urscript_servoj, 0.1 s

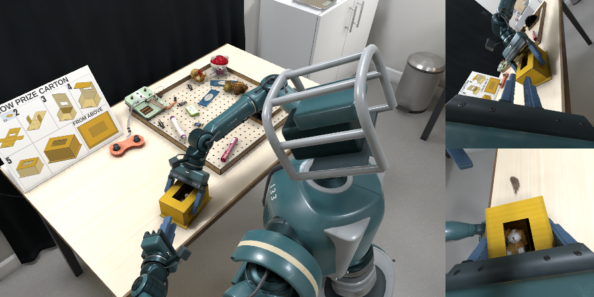R joints 85 35 -98 105 -80 43 -26, 428 18 789, 0 64 -77, 100 -1 -1, 94. L joints 89 81 -118 131 -158 -17 -23, 374 133 863, 39 -90 -17, -41 0 -91, 17. Torso joints 253. Base. Camera -49 569 1712, 36 -62 -69, -87 -50 -1
servoj([1.4857, 0.6030, -1.7185, 1.8368, -1.3937, 0.7565, -0.4620]) # right
rq_move(38) # right
servoj([1.5476, 1.4174, -2.0648, 2.2870, -2.7650, -0.2928, -0.4058]) # left
rq_move(215) # left
set_torso([0.253])
set_base([0.000, 0.000, 0.0000])

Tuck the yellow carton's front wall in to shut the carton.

servoj([1.4758, 0.6016, -1.7225, 1.8319, -1.4000, 0.7495, -0.4680]) # right
rq_move(49) # right
servoj([1.5472, 1.4163, -2.0644, 2.2863, -2.7641, -0.2924, -0.4062]) # left
set_base([0.000, 0.000, 0.0001])
